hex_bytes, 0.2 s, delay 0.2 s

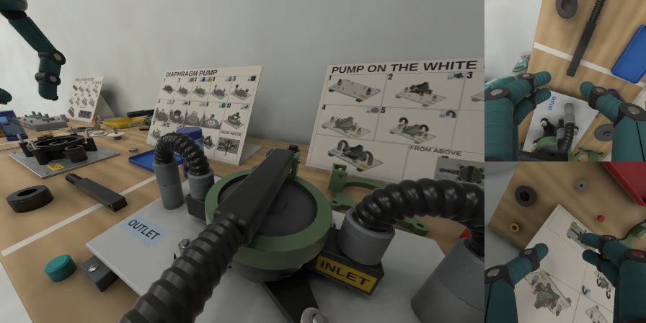R 522 2 244, 2 100 1, -97 2 -25, 42, tips 0 -30 145, 12 29 146, -12 29 146. L -293 3 234, 1 100 0, 19 0 98, 35, tips 0 27 146, 12 -25 147, -12 -25 147. Base. Head 0 25. Camera 210, 0 42 91, 100 0 0

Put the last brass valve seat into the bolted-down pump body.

800800800800800800AB2800800800800800800800800800800800800800800800B8B8008008008008008008008008007EA77E814800800
